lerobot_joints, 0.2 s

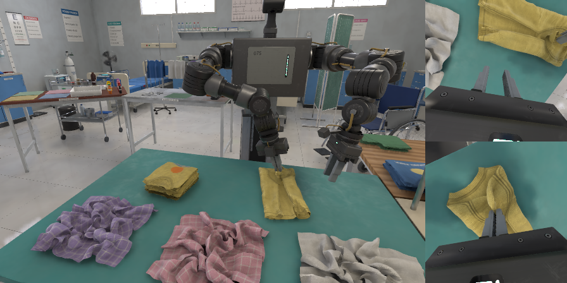R joints 82 11 -106 98 -54 -8 17, 466 9 830, 0 33 -94, 41 86 30, 3. L joints 88 15 -98 61 -72 11 48, 636 131 901, 0 -21 -98, -100 0 0, 31. Torso joints 743. Base. Camera 1311 -198 1277, -93 -6 -37, -6 100 0
{"right_j1.pos": 82.4, "right_j2.pos": 11.4, "right_j3.pos": -106.4, "right_j4.pos": 98.0, "right_j5.pos": -54.0, "right_j6.pos": -8.1, "right_j7.pos": 17.4, "right_grip.pos": 3, "left_j1.pos": 88.4, "left_j2.pos": 14.7, "left_j3.pos": -98.4, "left_j4.pos": 61.2, "left_j5.pos": -72.5, "left_j6.pos": 11.2, "left_j7.pos": 47.8, "left_grip.pos": 28, "t1.pos": 743.4, "forward.pos": 0.0, "left.pos": 0.0, "turn_left.pos": 0.0}

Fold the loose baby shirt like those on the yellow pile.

{"right_j1.pos": 80.2, "right_j2.pos": 13.9, "right_j3.pos": -105.7, "right_j4.pos": 98.8, "right_j5.pos": -51.6, "right_j6.pos": -9.4, "right_j7.pos": 18.5, "right_grip.pos": 0, "left_j1.pos": 88.4, "left_j2.pos": 14.7, "left_j3.pos": -98.4, "left_j4.pos": 61.2, "left_j5.pos": -72.5, "left_j6.pos": 11.2, "left_j7.pos": 47.7, "left_grip.pos": 28, "t1.pos": 743.4, "forward.pos": 0.0, "left.pos": 0.0, "turn_left.pos": 0.0}
